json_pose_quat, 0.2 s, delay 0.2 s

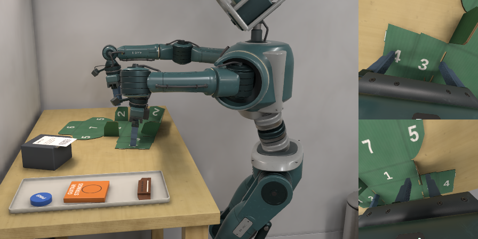R 606 -112 87, -14 -4 -99, 24 -97 1, 36. L 441 123 16, 14 5 -99, 37 -93 0, 110. Base. Camera -158 1500 512, 28 -92 -27, -96 -29 0
{"right": {"position": [0.606, -0.112, 0.087], "rotation": [0.012, 0.990, 0.120, -0.070], "gripper": 0.036}, "left": {"position": [0.441, 0.123, 0.016], "rotation": [0.013, -0.979, -0.188, -0.072], "gripper": 0.110}, "base": [0.000, 0.000, 0.000]}

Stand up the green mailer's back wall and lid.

{"right": {"position": [0.608, -0.112, 0.085], "rotation": [0.012, 0.990, 0.119, -0.071]}, "left": {"position": [0.443, 0.120, 0.025], "rotation": [0.018, -0.979, -0.188, -0.072]}}
